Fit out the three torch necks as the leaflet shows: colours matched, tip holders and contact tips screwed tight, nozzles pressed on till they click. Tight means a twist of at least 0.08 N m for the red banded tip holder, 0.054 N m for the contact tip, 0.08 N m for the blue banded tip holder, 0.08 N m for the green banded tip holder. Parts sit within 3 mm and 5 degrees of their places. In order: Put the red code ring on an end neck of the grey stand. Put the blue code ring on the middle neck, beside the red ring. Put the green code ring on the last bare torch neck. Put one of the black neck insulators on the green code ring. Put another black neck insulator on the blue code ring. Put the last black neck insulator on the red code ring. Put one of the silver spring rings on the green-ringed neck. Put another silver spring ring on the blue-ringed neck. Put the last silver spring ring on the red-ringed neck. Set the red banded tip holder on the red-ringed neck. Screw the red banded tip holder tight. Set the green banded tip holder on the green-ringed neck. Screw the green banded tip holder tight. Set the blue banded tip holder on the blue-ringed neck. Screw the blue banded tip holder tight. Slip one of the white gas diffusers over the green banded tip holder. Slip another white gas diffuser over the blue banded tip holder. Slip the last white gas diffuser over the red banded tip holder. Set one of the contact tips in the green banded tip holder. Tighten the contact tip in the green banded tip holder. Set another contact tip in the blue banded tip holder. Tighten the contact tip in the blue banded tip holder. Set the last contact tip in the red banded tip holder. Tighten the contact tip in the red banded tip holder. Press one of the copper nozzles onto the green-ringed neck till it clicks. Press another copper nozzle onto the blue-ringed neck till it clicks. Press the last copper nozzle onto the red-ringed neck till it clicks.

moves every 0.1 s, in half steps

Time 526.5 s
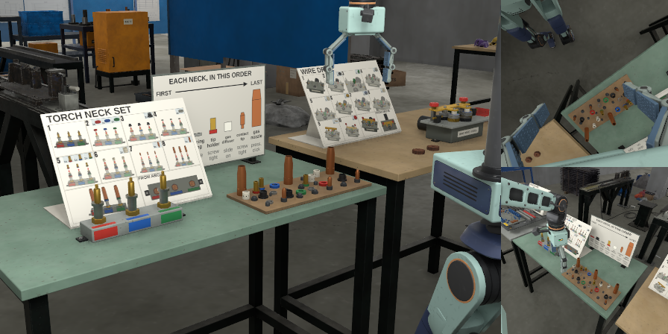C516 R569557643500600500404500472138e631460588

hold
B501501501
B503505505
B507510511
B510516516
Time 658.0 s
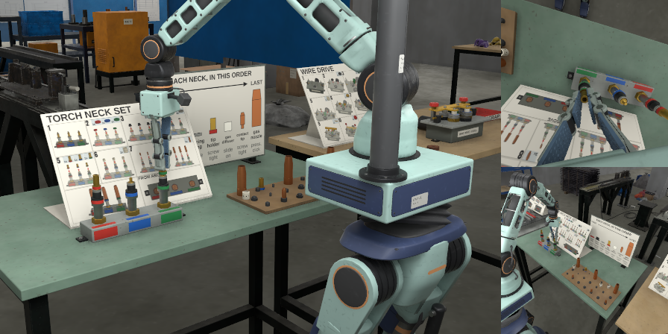C516 R448606637499600500455500411013e515487610

R500500500500608500500
R500500500500608500500
R498500499500608500500e482504461
R498500499500610500500
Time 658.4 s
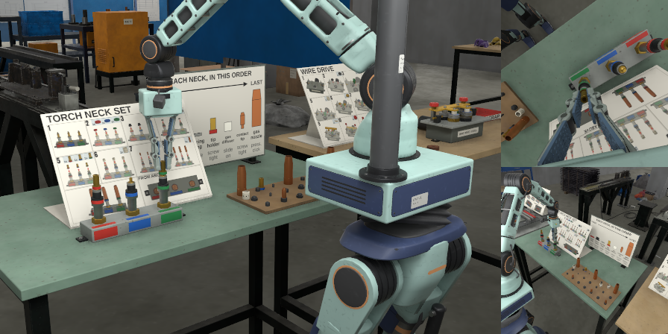C516 R448606637500600500404500472013e512487603

R498500499500610500500
R498500499500610500500
R498500499500608500500
R498500499500610500500
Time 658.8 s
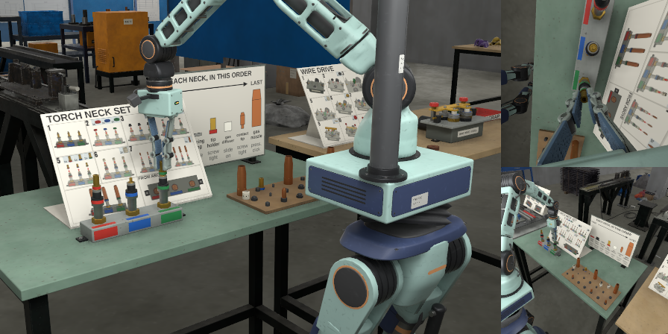C516 R448606637500600500414500552013e509488596

R497500497500608500500
R497500497500608500500
R497500497500600500510
R497500497500562500508
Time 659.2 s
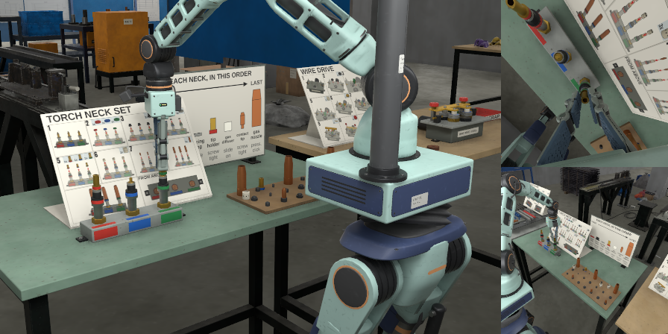C516 R448606637500600500473500596021e506490590

R500500500500522500500
hold
R502500499500492500500
R502500499502458499500
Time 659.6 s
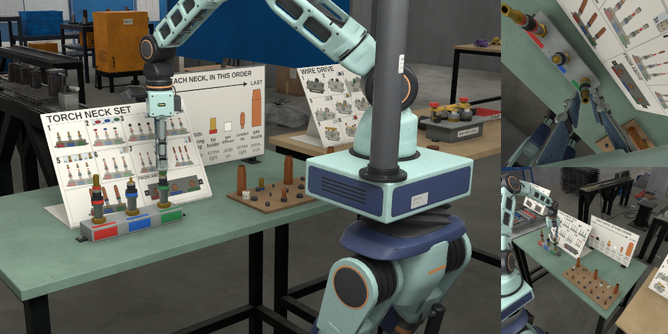C516 R448606637500600500472500596021e505491589

R501500502502420499500
R501500502500400500500
R500500500500398500500
R500500500500396500500
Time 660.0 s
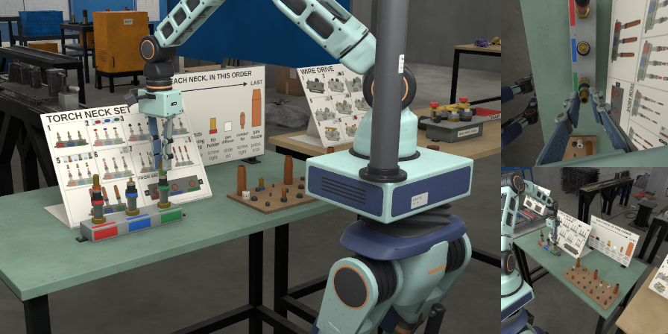C516 R448606637500600500415499552021e508488594

R500500500499398498500
R501500502500400500500
R500500500500398500500
R500500500500396500500
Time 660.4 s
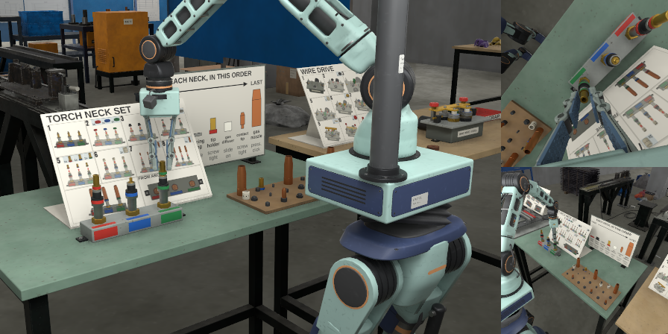C516 R448606637500600500403500478021e511487601

R500502500500398500500
R501502502500400500500
R502500501499398498500
R500500500499398498500
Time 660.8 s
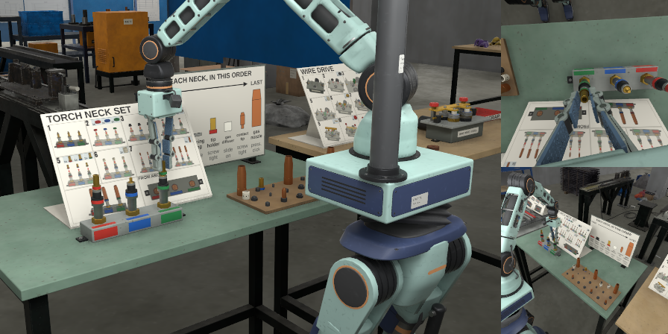C516 R448606637500600500446500416021e513487607

R500500500500398500500
R500500500500398500500
R500500500500398500500
R500500500500396500500
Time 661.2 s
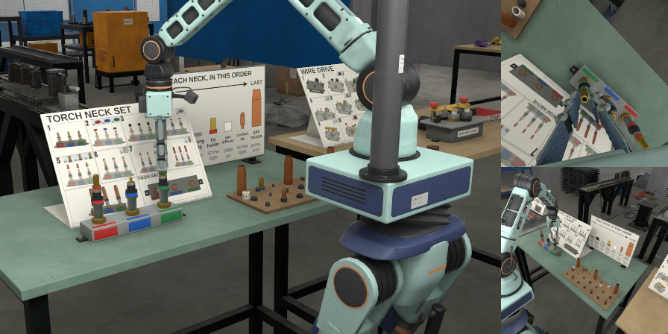C516 R448606637500600500519501402021e516487613

R502500501500400500500
R502502499499398498500
R500502500499400498500
R498500501500398500500
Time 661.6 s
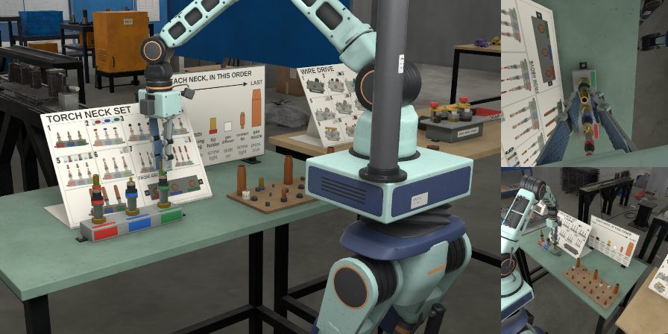C516 R448606637500600500583500444021e519488620

R501500502498398501500
R502500499500400500500
R500502500500398500500
R500500500500398500500
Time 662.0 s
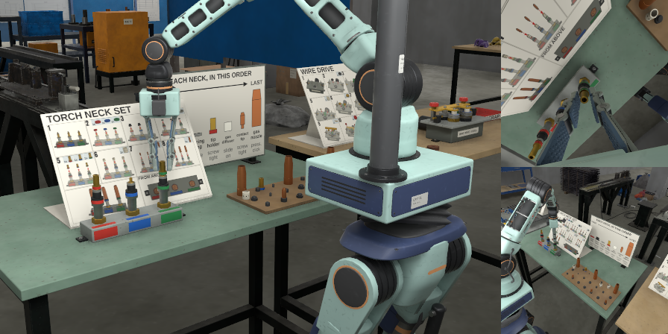C516 R448606637500600500598500518021e521490626

R501500502500400500500
R502502499500400500500
R500502500500406500500
R500500500498440501500
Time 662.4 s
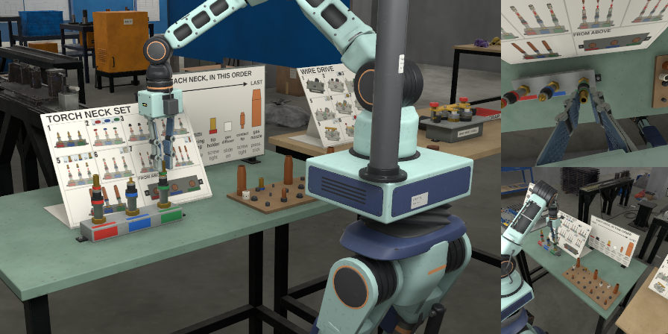C516 R448606637500600500564500577021e524493632

R500500500498478501500
hold
R499500498500500500479
R500500500
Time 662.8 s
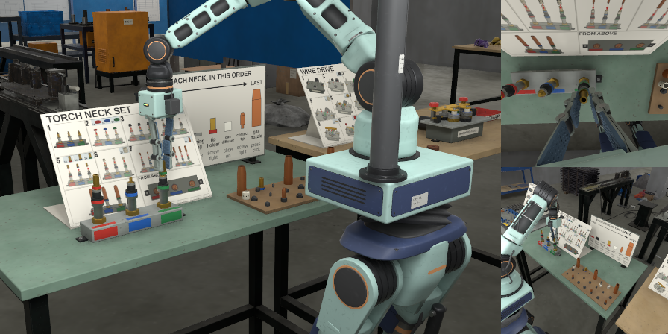C516 R448606637499600500561501580015e524494633

hold
hold
hold
hold
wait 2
